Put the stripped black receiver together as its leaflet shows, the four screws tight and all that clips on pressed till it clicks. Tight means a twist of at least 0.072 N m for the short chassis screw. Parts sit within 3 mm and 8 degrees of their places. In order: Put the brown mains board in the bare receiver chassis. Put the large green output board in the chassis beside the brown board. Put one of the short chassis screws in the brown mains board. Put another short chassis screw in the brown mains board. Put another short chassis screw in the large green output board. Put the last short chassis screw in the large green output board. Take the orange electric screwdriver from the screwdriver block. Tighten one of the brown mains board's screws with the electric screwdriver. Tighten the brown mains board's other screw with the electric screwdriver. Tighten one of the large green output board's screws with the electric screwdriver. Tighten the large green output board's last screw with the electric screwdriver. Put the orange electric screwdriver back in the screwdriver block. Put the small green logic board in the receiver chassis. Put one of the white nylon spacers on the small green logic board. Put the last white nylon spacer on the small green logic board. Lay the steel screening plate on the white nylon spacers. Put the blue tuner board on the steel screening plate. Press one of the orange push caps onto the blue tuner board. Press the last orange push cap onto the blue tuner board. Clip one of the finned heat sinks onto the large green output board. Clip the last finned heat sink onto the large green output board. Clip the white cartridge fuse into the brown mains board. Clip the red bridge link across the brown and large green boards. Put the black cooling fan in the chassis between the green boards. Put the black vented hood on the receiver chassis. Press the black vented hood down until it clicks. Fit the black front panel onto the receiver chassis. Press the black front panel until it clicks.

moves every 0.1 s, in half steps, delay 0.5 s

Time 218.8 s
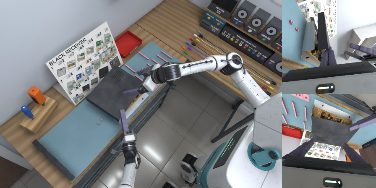C560 R521717390447581526456500410128e628669396 L512745366481494598508400495002e519692250

L498496501506498501500
hold
L500496500
hold
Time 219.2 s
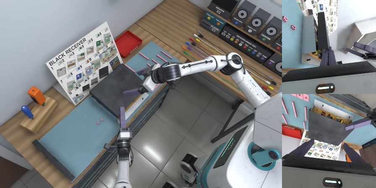C560 R521716390447581526456500410128e628669396 L511747370490494599508400495002e520695252

L500496500506500501500
L502500499
L501506497506500501500
L501510497506498501500e504520495
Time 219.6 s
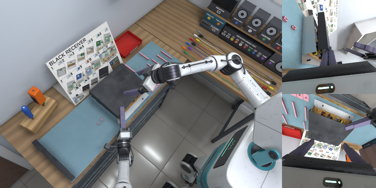C560 R521717390447581526456500410128e628669396 L511747370490494599508400494002e520696252

L502514499e505526490
L502510499e504516495
Le503510501
hold
L500498500
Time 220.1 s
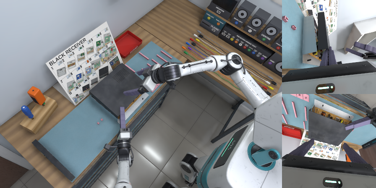C560 R521717390447581526456500410128e628669396 L511748370490492599509401493002e520697253

hold
L500502500
L500512500501500497500e503514498
L500520500498500494500e504512491
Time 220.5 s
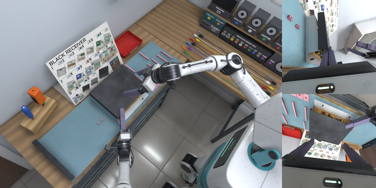C560 R521716390447581526456500410128e628669396 L511750370489492599509401493002e521701252

L500516500497500492500e503512493
L500514500497500492500e502504492
L500510500498500494500e501500494
L500506500502500496500e502502499
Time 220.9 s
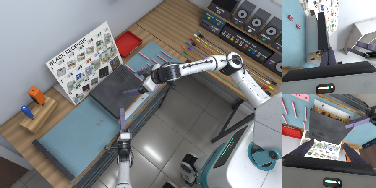C560 R521717390447581526456500410128e628669396 L511751370489492599508401493002e521701252

Le500502500
hold
hold
L500500500500500500510
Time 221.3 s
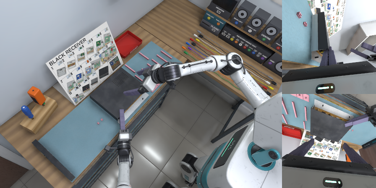C560 R521717390447581526456500410128e628669396 L511756370489498599502400499002e521703250

hold
L502498499
hold
hold
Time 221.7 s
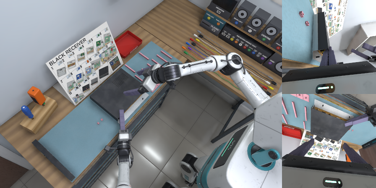C560 R521717390447581526456500410128e628669396 L511757370489499599500400499002e521703250

hold
hold
L500502500
hold
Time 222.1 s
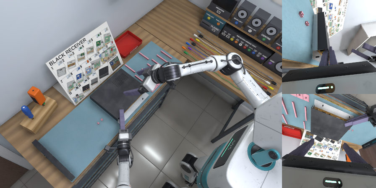C560 R521716390447581526456500410128e628669396 L511756370489499599500400500012e521703250

hold
hold
hold
R515508498498500497460 L503500482e500504474
R528516496496500490460 L504498462e500506452
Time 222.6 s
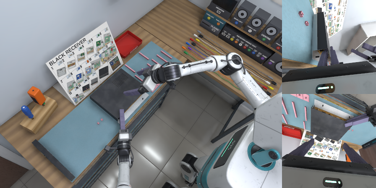C560 R521716390447581526456500410128e628669396 L511756370489499599500400499012e521703250

R535520495495498489460 L506496439e501500438
R535520495494498487460 L505498423497498499500e501488431
R536522494494500487460 L495500406489484498500e505478411
R536520494495500489460 L481498400481470496528
R533518493494500490460 L472496416477460493500e518482410
R527516494495500492460 L469494437475458490500
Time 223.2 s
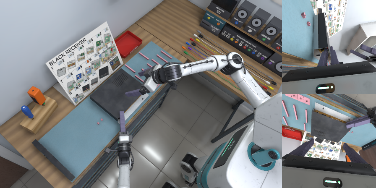C560 R524718389450583525456500410120e629669397 L512756366489499599500400499012e521704245

R527518497496498490500 L469496444473456487500
R528518496495498489500 L466496439471452485500
R530516495495500489500 L463500431471450481500
R532518494495500489500 L462500425471444476500
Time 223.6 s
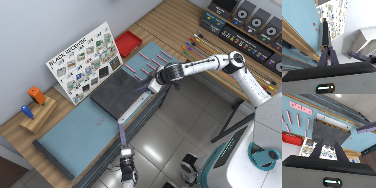C560 R532723388457588521457500410040e632670399 L510756346476508597498400508012e523700226

R535520495495500489500 L462498418472440471500e490462521
R535520495495500489500 L464498414474438467500
R536520494494500487500 L466496413477436465500
R536522494494498487500 L468494413482436461500
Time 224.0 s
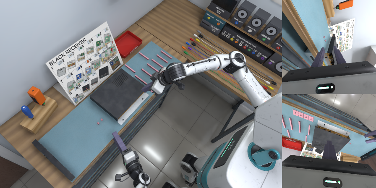C560 R538727387463591517458500409000e634671401 L503755332447530580483405524040e525694216

R537520495495498489500 L470492415486436459500
R536520494495500489500 L472490416492436458500
R536520494494500487500 L476490418497434459500
R536520494494498487500 L478490421502434458500e505480490
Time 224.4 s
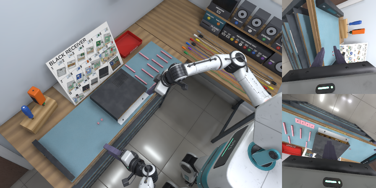C560 R546731386471595514458500409000e636672402 L496754314430557544451418529040e523687218

R536520494494498487500e510502505 L480488425507436460500
R536518494494500487500 L481486426513438461500
R536518494495500489500 L483488428516438461500
R536522494494500487500 L482490435521440465500
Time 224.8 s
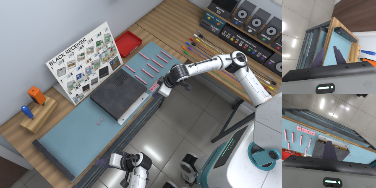C560 R554735384479597510459500409000e638674404 L490753295441580505420441505040e523681219

R536520494494500487500 L483488444522446472500
R535516495495498489500 L485490455518458479500
R530514495496498490500 L489494471513470487500
R519510497497500492500 L493496485507484493500
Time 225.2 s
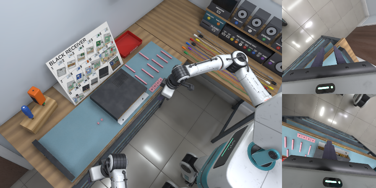C560 R562739383488599505459500409000e640675405 L485750278471595489413469461040e525679214

hold
R500502500
hold
hold
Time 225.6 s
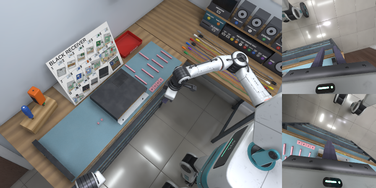C560 R570744381497600501460500408000e642677407 L482748266497600498432496426040e529680207

hold
L500502500
hold
hold
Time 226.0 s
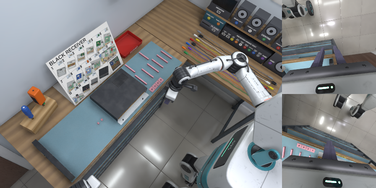C560 R572745381501600500460500408000e643678407 L481747264500600501438501422040e529680206

hold
B503500500
B510500500
B522500501
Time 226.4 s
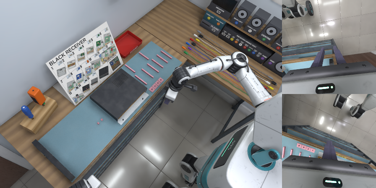C560 R572745381501600500460500408000e643678407 L481747264500600501438501422040e529680206

B536500502
B547500503
B554500503
B559500503
B561500502
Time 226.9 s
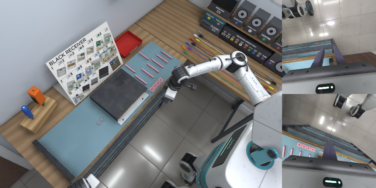C560 R570745383500600500460500408000e641678408 L479747265500600501438501422040e528681207

B560500502
B556500503
B549500503
L502500499 B540501502
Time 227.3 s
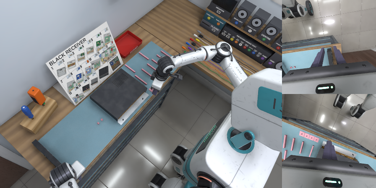C560 R553745396500600500461500408000e626678420 L463747278500600501438501421040e514681219

B528501501
B515500501
hold
hold
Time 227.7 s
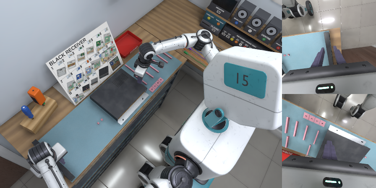C560 R532745413501600500462500408000e604678437 L443748294500600501439501421040e494681235

hold
hold
hold
hold
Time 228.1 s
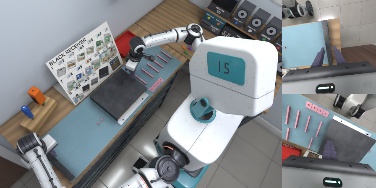C560 R523745419501600500462500407000e593678446 L434748300500600501439501421040e484681243

R490506488
R474512471
R461520454
R450524440
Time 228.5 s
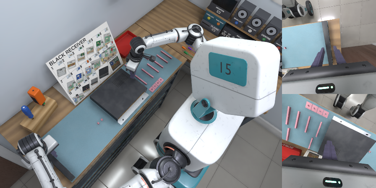C560 R524745419501600500462500407000e593678446 L435748299500600501439501421040e484681242

R445526436
R450526440
R463528457e460506466
R478528476e478508481
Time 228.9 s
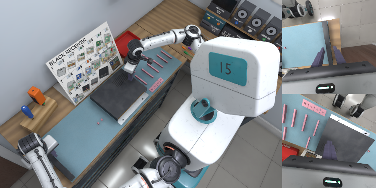C560 R520747414501600500462500408000e590679444 L435748300500600501439501421040e484681243

R491520489
R498514497
hold
R500504500
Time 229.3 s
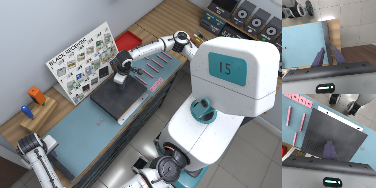C560 R509753401501600500462501407000e576682435 L435748299500600501439501421040e484681243

hold
hold
R500510500
R500518500
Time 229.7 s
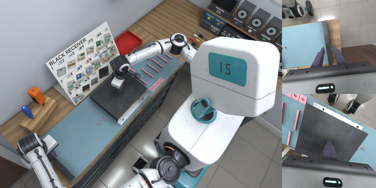C560 R507757399500600500462500408000e573684432 L435747300500600501439501421040e484681243

R500524500
R500530500
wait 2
R500516500
R500506500
R500504500
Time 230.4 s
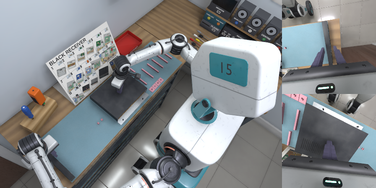C560 R507757399500600500462500408000e573684432 L435747299500600501439501421040e484681243

hold
hold
hold
L496514509
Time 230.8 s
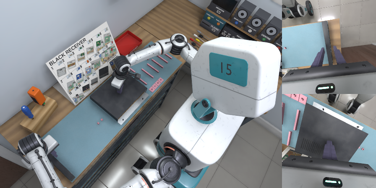C560 R507757399500600500462501408000e573684432 L435748299500600501439501421040e484681243

L492528517498502501500
L493544514
L495552508
L499542503
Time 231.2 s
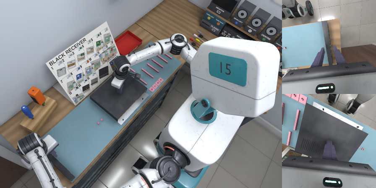C560 R507757399500600500462501408000e573684432 L435747299500600501439501421040e484681242

L500526500
L500514500
hold
hold
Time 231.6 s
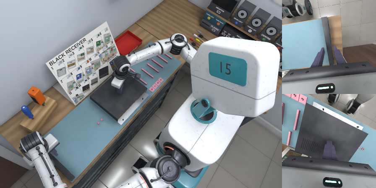C560 R507757399500600500462500408000e573684432 L434755302500600500439500421040e483682245

L498500501500500500460
hold
L500500500
hold
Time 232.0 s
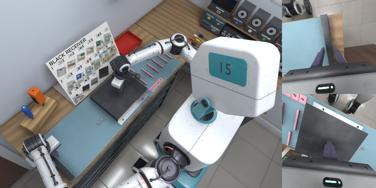C560 R507757399500600500462500408000e573684432 L434760302500600500439500421040e482683246

hold
hold
hold
hold
R503482505 L498480501
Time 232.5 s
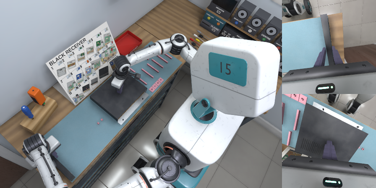C560 R507757399500600500462500408000e573684432 L434760302500600500439500421023e482683246

R513462513 L498454501
R535452537501498502500 L501424502
R560454561501498502500e568470551 L508408505500502500500
R572462575500498504500 L533418526499516498500
R579474580499496503500 L563442550499530498500e496480509
R582482583501496502500 L579468564500536500500e494484513
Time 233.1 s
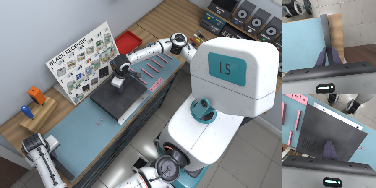C560 R507754400500600500462500408000e574683433 L433757302500600500439500421023e482683246

R582482583501496502500 L585486569500540500500e491488520
R582482583501496502500 L588498572499542498500e486492530
R582482583501498502500 L588500572499540498500e485488536
R579482583501498502500 L588500572501540497500
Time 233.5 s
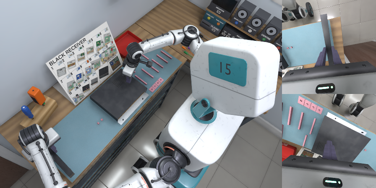C560 R521745413497600501464500407000e588678443 L439739306500600500432500427023e483679246

R579484583501496502500 L590500571501542497500
R577494579502496503500 L588500572501542497500
R571504571 L588500572500540500500
R547516548 L588500572500540500500
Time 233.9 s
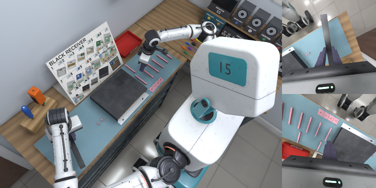C560 R539741432495600502466500406000e611677452 L457736322499600499413499451023e481676250

R523524525500500500500e526502496 L588500572501542497500e489484583
R509518511 L586500571501542497500e495482589
L586498571500540500500e500484593
R500500500502500499500 L588498572502540499500e507492600
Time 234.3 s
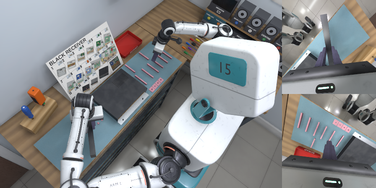C560 R556739449492600502469499405000e634679453 L477737338500600499402500480023e477674261

L588500572502540499500e514492600
L587502570502542499500e522496602
L586502571500540500500e529498600
L581510567500538500500e534502594
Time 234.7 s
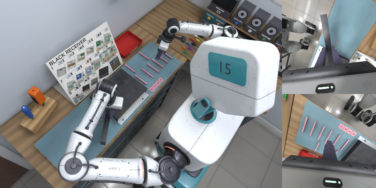C560 R561742455491600502469499405000e642680452 L497737353500600498401500512023e474671280

L571520559502534499500e534508580
L548526538502522499500e521514548
L523526518502510499500e511516524
L507516507502504499500e502510506
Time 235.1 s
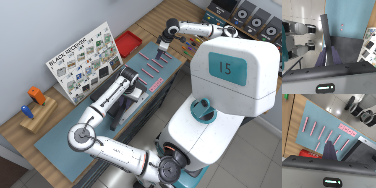C560 R561742455492600503469500405000e641680452 L516737369499600498410500543023e477669303

L501504502
hold
hold
hold
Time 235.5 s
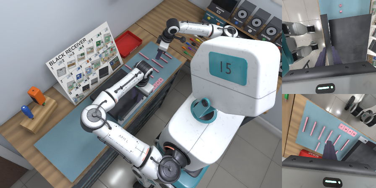C560 R561742455492600503469500405000e641680452 L530741380499600498421500561023e484670321

hold
L501500497
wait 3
L502512499
L502526499502500499500
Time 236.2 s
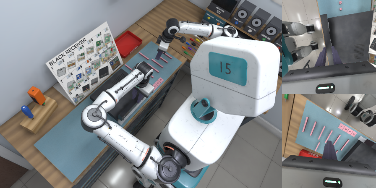C560 R561742455492600503469500405000e641680452 L530743381499600499421500562023e485672322

L502538499
L500542500
L498536501
L497528502
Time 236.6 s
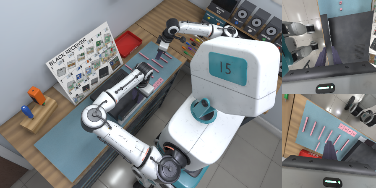C560 R561742455492600503469500405000e641680452 L530743380499600499421500562023e485672322

L498520501
L500512500
L500508500
L500508500
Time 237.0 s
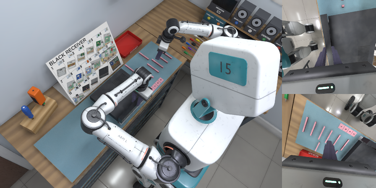C560 R561742455492600503469500405000e641680452 L530752380500600499421500562023e484676322

hold
hold
hold
L500500500500500500510
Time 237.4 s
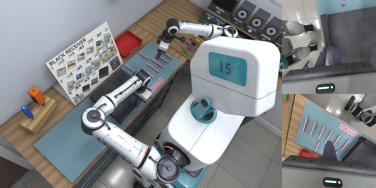C560 R561742455492600503469500405000e641680452 L530756380500600500421500562023e484679322

L500500500500500500509
hold
hold
hold
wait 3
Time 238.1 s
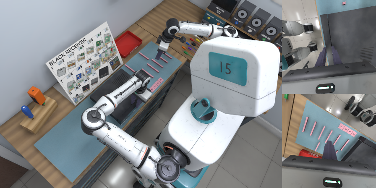C560 R561742455492600503469500405000e641680452 L530757380500600499421500562023e484680322

L500496500
L500494500500500500468
L500494500
hold
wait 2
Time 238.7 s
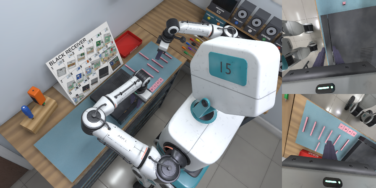C560 R561742455492600503469500405000e641680452 L530756380500600499421500562032e484680322

hold
L500502500
L500506500
L500510500
